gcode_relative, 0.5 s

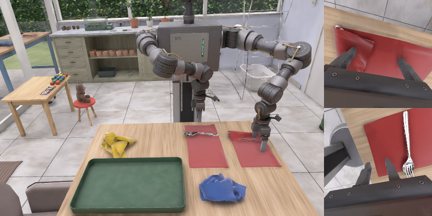R 305 54 58, 4 0 -100, 100 2 4, 37. L 476 345 14, -1 0 -100, 100 4 -1, 110. Base. Camera 1459 -66 756, -88 -7 -48, -6 100 -4

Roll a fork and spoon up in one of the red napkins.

T2 G91 G1 X-0.6 Y5.4 Z0.0 A0.0 B0.0 C0.0 S110.0
